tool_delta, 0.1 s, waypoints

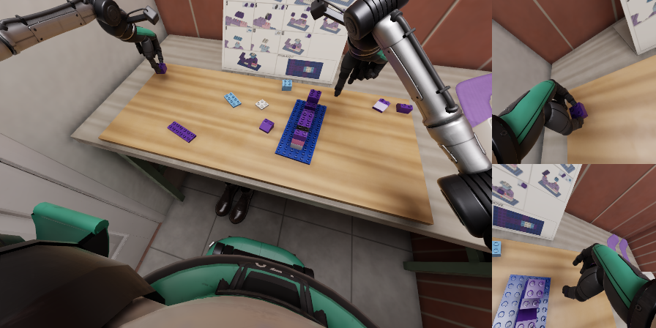R 254 315 412, 1 100 0, 72 -1 69, 32, tips 15 15 125, 15 79 125, 6 44 74, -10 39 64, -21 39 59. L -317 347 597, 0 100 0, -2 0 -100, 15, tips 15 -25 124, 15 -65 125, 6 -44 71, -10 -40 62, -21 -39 56. Base. Camera 420, -4 87 49, 100 4 0

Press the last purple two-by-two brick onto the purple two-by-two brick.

R469533501501500527501t500500500i500501500m500500500r500501501l500500500 L563538488499500507486t502478494i503521493m500500496r500500496l500500498 B500500500
